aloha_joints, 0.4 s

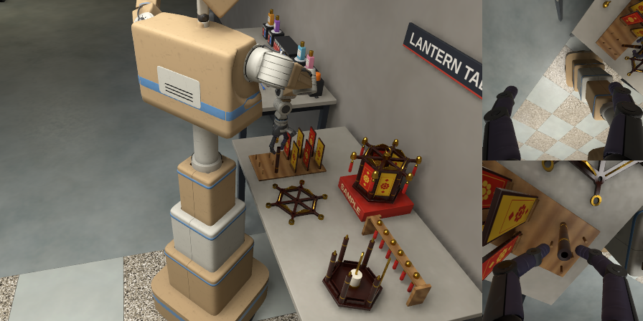R joints 63 1 -115 53 -54 -8 -24, 368 -125 146, -1 0 -100, -99 17 1, 36, tips 0 -27 146, 0 26 147. L joints 132 38 -112 112 -83 32 -110, 352 282 571, 0 0 -100, 0 -100 0, 126, tips 0 75 146, 0 -74 147. Torso joints 762. Base. Camera -935 -845 1231, 64 46 -62, 60 -80 2
[2.307, 0.666, -1.952, 1.957, -1.455, 0.556, -1.928, 1.00, 0.000, 0.075, 0.146, 0.000, -0.074, 0.147, 1.093, 0.009, -2.008, 0.921, -0.947, -0.134, -0.424, 0.28, 0.000, -0.027, 0.146, 0.000, 0.026, 0.147, 0.762, 0.000, 0.000, 0.000]

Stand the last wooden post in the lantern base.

[2.306, 0.665, -1.953, 1.956, -1.455, 0.556, -1.929, 1.00, 0.000, 0.075, 0.146, 0.000, -0.074, 0.147, 1.081, 0.004, -2.014, 0.903, -0.932, -0.136, -0.433, 0.29, 0.000, -0.027, 0.146, 0.000, 0.026, 0.147, 0.762, 0.000, 0.000, 0.000]
